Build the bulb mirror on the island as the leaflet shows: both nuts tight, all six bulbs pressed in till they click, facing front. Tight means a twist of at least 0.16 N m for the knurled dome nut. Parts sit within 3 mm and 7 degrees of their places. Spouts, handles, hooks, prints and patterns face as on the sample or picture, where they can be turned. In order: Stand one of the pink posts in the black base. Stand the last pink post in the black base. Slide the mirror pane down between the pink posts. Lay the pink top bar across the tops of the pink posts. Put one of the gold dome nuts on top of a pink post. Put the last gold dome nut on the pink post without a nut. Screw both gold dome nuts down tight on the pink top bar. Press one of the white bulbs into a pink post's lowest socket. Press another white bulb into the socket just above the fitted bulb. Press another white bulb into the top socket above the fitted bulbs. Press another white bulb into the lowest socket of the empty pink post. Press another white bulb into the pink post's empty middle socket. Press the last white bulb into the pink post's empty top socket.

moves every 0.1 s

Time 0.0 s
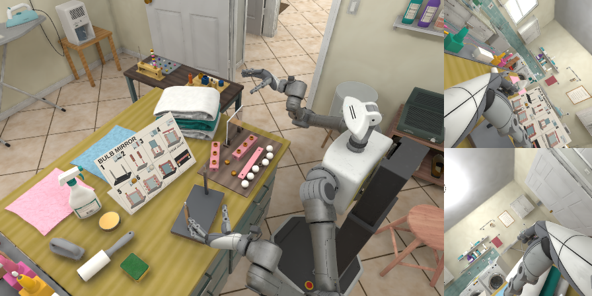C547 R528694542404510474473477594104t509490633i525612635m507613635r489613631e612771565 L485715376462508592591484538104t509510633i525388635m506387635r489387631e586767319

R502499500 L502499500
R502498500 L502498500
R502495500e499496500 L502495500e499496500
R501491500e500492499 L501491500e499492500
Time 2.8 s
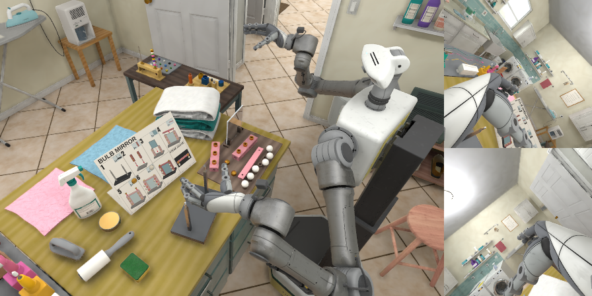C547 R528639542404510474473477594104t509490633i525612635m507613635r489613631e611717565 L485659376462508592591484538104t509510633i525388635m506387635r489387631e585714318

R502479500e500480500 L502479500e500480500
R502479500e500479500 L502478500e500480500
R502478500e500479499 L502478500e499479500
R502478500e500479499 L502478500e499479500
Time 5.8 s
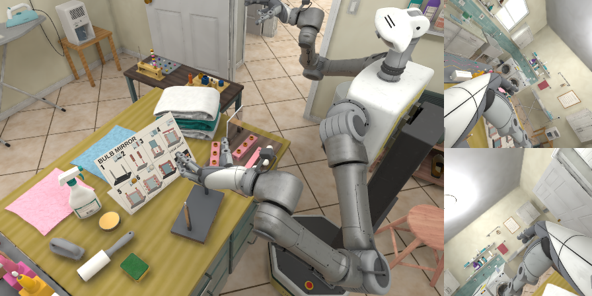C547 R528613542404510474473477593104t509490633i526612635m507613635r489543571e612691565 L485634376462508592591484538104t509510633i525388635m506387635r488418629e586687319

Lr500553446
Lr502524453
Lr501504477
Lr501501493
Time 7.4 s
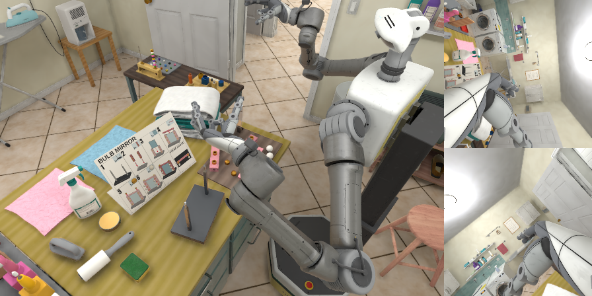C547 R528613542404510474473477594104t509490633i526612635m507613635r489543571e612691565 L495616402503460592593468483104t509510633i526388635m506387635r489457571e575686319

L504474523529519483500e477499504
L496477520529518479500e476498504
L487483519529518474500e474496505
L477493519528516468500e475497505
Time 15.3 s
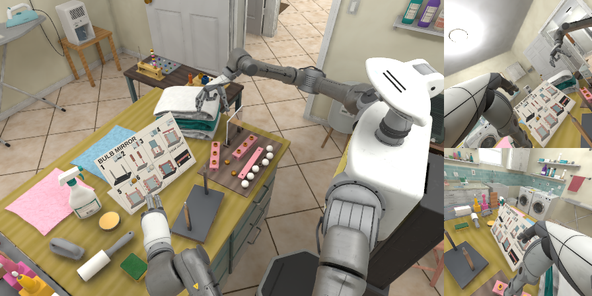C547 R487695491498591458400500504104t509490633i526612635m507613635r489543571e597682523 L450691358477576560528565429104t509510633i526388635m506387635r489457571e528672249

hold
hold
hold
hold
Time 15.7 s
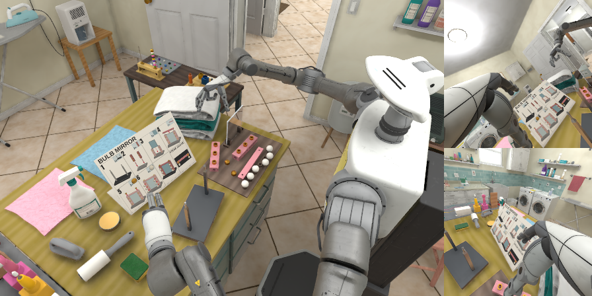C547 R487696493498590457400500504104t509490633i526612635m507613635r489543571e596682523 L451691360477577560528564428104t509510633i526388635m506387635r489457571e529672248

hold
hold
hold
hold
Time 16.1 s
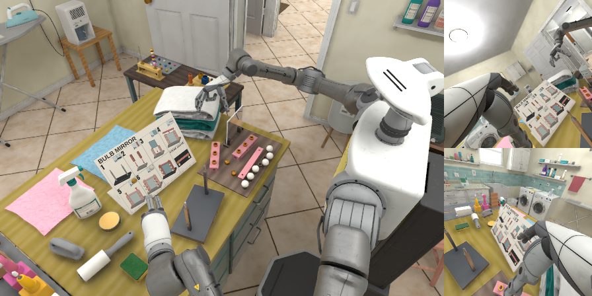C547 R487695491498591458400500504104t509490633i526612635m507613635r489543571e596682523 L450691359477577560528564429104t509510633i526388635m506387635r489457571e529673248

hold
hold
R502507499501500500500t501504501i500497501m500498500 L501508500
R502516499502500500500t501508501i500494501m500494500 L501516500
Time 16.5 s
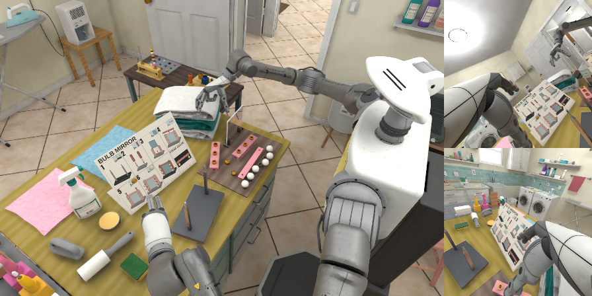C547 R487698492498591459400500504102t509493634i526610636m506611635r489543571e596682522 L450693359477577560528564429104t509510633i526388635m506387635r489457571e529674248

R501527499503500500500t502510500i500491500m500491500 L501518501
R501536500504500500500t502510500i500490499m500490500 L501515501
R502544500505500500500t502510500i500491499m500490500 L501509501
R502546500505500500500t502510500i500491500m500489500
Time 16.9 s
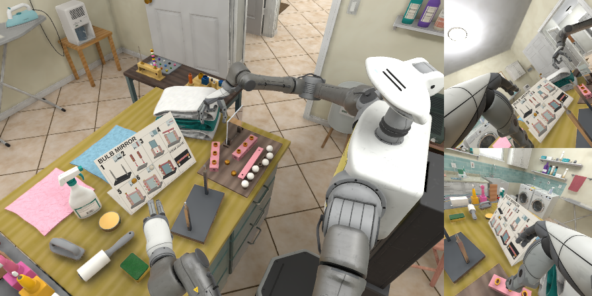C547 R487714492499593464400500504075t511506634i526597635m506598635r489543571e598689520 L450699359477577560528564429104t509510633i526388635m506387635r489457571e529678249

R503548499505500500500t501504500m500495500
R502549499506500500500t501504500i500495500m500495500
R502549499506500500500t500503500i500498500m500498500
R502548499506500500500t501518499i499492500m500491499r500500498
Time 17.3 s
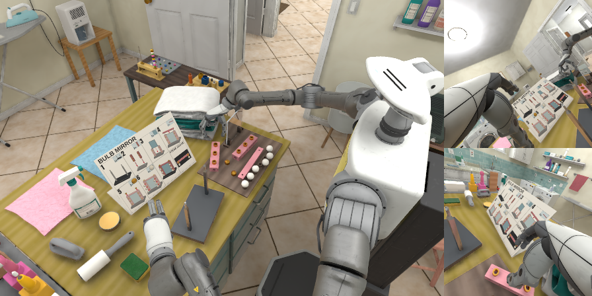C547 R487735492499596472400500504063t512512634i526591635m506592635r489543571e600698516 L450699359477577560528564429104t509510633i526388635m506387635r489457571e529678249

R502549500506500500500t500501500i500499500m500498500r501500500
R502548500505500500500t499496500r500500501
R501543499504501500500r500500501
R501536499503501500500
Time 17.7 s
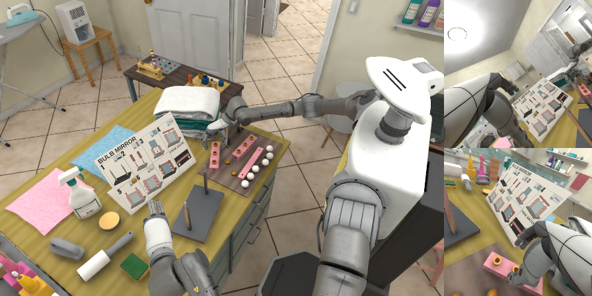C547 R487755492500598478400501504062t512512634i526590635m506590635r489543571e601707510 L450699359477577560528564429104t509510633i526388635m506387635r489457571e529678249

R502526500502500501500
R502517500
R502508501
hold
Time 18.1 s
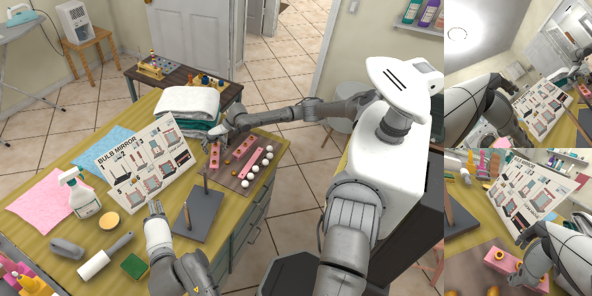C547 R488761492499598479400500504062t512512634i526590635m506590635r489543571e602710508 L450699359477577560528564429104t509510633i526388635m506387635r489457571e529678249

hold
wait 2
R501507500t500503500i500498500m500498500
R501515500t501506500i500495500m500495500
R501521500i500495500
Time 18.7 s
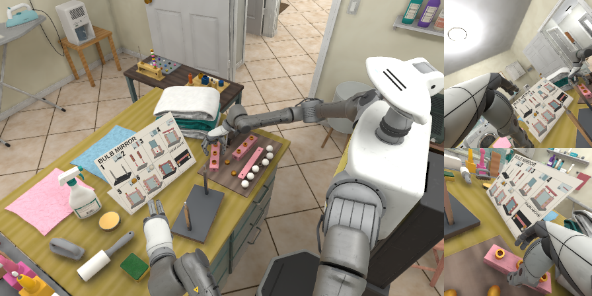C547 R487764492499598479400500504058t513514634i526588635m506588635r489543571e602711507 L450699359477577560528564429104t509510633i526388635m506387635r489457571e529678249

R501522500t501504500i500495500m500495500
R501521501t501504500i500495500m500495500
R501517501501500500500i500495500m500495500
R501509500t501504500i500495500m500495500
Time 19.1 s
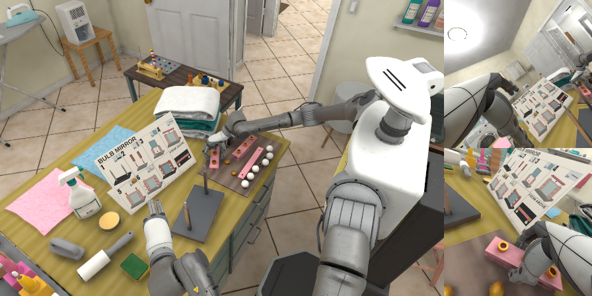C547 R487773492499598479400500504046t513520634i526581635m506582635r489543571e601714504 L450699359477577560528564429104t509510633i526388635m506387635r489457571e529678249

Rt501504500i500495500m500495500
Ri500495500m500495500
Rt500499500i500499500m501500500
Rt501516497i499493499m500493498r500500498
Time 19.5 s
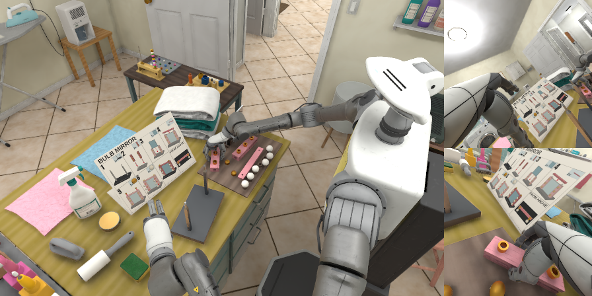C547 R487774492499598480400500504041t514521634i526577636m507578636r489543571e601715503 L450699359477577560528564429104t509510633i526388635m506387635r489457571e529678249

Rt503534490i498485496m500486494r500500497
R501497501t505544483i498479494m499479492r500500497
R501489500t505542483i498478493m499480492r500500497
R502480498t505542483i497476493m499478492r500500497
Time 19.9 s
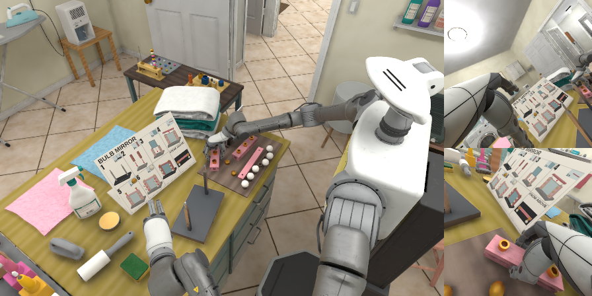C547 R487773492499598480400500504035t514525633i526577635m507577635r489544568e601714504 L450699359477577560528564429104t509510633i526388635m506387635r489457571e529678249

R504469493502499501500t505542484r500500497
R506462485504497503500t505542483r500500497
R510462472508494505500t505542483r500501497
R513467460511492507500t505542483r500501497
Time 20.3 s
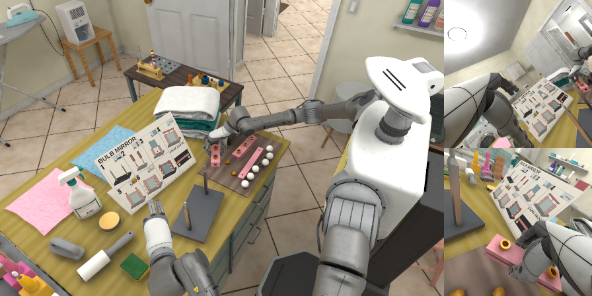C547 R489759486496599486400496500035t514525634i525576635m507576635r489544564e604713506 L450699359477577560528564429104t509510633i526388635m506387635r489457571e529678249

R515470453512490509500t505542483
R516472451513490509500t504542483r500501498
R517473451514490509500t504542483
R517474450514490509500t504542483r500501499
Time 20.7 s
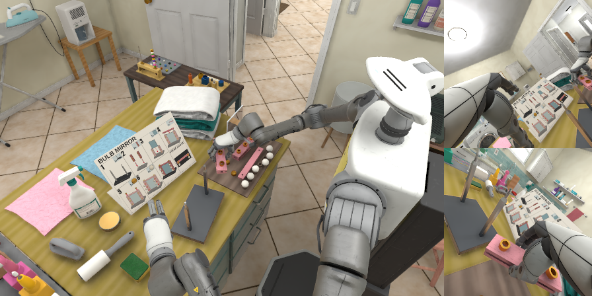C547 R495747466483598504403484484035t514525634i525576635m507576635r489545561e608717503 L450699359477577560528564429104t509510633i526388635m506387635r489457571e529678249

R516474451513489509500t504542483i498477493r499501499
R515474452513489508500t504542483e489506490
R512474454514490508500t504542483e484504490
R509475455514490509500t504542483e479505487
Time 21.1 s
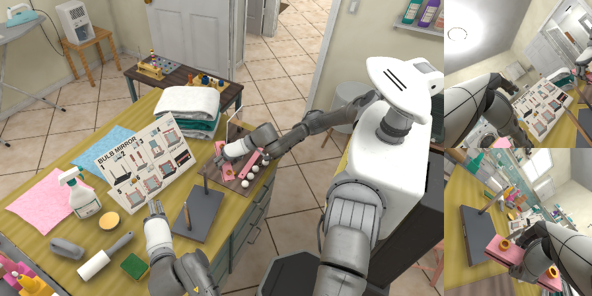C547 R501735446468593520409477466035t514525634i526576635m507576635r488546560e604721498 L450698359477577560528564429104t509510633i526388635m506387635r489457571e529678249

R505476457514490509500t504542483e476504486
R502477459514489509500t504542483e473501486
R498478462514489509500t504542483e471498487
R495479465513490509500t504542483e469496488
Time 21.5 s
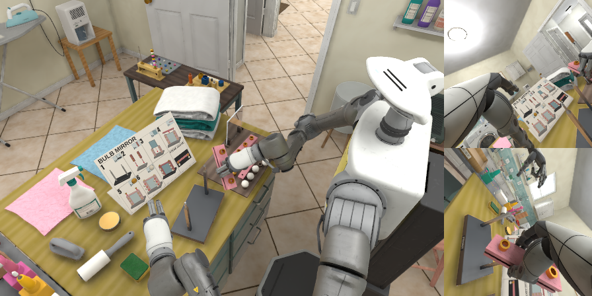C547 R501725429452581533419474447035t514525634i526576635m507576635r488546560e594722492 L450699359477577560528564429104t509510633i526388635m506387635r489457571e529678249

R491480468513490509500t504542483
R487481469514490509500t504542483
R484482472514490509500t504542483
R481482474514489509500t504542483
